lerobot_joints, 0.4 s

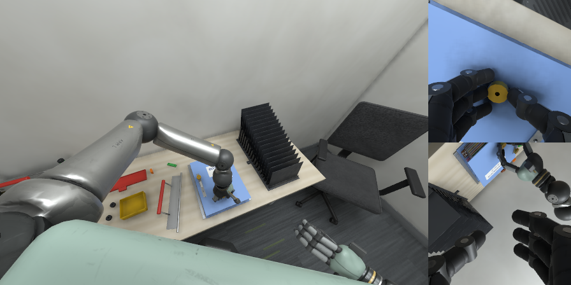R joints -14 97 -81 129 53 27 -9, 272 -276 240, 68 69 -26, -41 65 64, 32, tips 0 -26 145, 23 23 147, 0 24 147, -23 24 146. L joints 75 13 -113 102 -64 -23 137, 393 15 69, 6 -4 -100, -76 64 -7, 20, tips 0 17 144, 23 -15 145, 0 -20 147, -23 -15 145. Torso joints 854. Base. Head 10 50. Camera 129 11 797, 63 11 -77, 17 -98 0
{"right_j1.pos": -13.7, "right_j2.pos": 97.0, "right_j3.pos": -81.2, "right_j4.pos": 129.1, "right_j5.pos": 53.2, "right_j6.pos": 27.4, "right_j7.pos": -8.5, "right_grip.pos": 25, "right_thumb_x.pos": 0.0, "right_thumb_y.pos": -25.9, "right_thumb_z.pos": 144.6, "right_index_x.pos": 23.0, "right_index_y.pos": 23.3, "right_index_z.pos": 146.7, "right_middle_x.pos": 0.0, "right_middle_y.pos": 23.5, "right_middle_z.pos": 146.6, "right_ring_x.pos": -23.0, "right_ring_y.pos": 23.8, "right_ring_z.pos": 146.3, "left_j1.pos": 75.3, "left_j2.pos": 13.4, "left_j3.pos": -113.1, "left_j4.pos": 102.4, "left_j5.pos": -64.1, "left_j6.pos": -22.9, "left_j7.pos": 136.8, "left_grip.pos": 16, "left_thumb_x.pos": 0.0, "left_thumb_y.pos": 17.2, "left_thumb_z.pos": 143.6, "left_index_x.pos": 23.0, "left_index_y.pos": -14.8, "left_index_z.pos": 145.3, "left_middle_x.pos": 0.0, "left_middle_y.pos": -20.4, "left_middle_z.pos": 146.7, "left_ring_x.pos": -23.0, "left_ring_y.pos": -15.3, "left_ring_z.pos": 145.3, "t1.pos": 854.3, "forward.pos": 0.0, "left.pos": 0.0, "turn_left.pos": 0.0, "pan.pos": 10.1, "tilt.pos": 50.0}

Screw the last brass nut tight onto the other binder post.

{"right_j1.pos": -13.7, "right_j2.pos": 97.0, "right_j3.pos": -81.2, "right_j4.pos": 129.2, "right_j5.pos": 53.2, "right_j6.pos": 27.4, "right_j7.pos": -8.6, "right_grip.pos": 25, "right_thumb_x.pos": 0.0, "right_thumb_y.pos": -25.6, "right_thumb_z.pos": 144.5, "right_index_x.pos": 23.0, "right_index_y.pos": 23.1, "right_index_z.pos": 146.4, "right_middle_x.pos": 0.0, "right_middle_y.pos": 23.0, "right_middle_z.pos": 147.0, "right_ring_x.pos": -23.0, "right_ring_y.pos": 23.9, "right_ring_z.pos": 146.2, "left_j1.pos": 77.1, "left_j2.pos": 15.8, "left_j3.pos": -111.8, "left_j4.pos": 106.4, "left_j5.pos": -66.5, "left_j6.pos": -23.1, "left_j7.pos": 143.2, "left_grip.pos": 4, "left_thumb_x.pos": 0.0, "left_thumb_y.pos": 10.2, "left_thumb_z.pos": 141.7, "left_index_x.pos": 23.0, "left_index_y.pos": -11.6, "left_index_z.pos": 144.4, "left_middle_x.pos": 0.0, "left_middle_y.pos": -9.7, "left_middle_z.pos": 143.1, "left_ring_x.pos": -23.0, "left_ring_y.pos": -13.2, "left_ring_z.pos": 145.5, "t1.pos": 853.9, "forward.pos": 0.0, "left.pos": -0.1, "turn_left.pos": 0.0, "pan.pos": 10.1, "tilt.pos": 50.0}
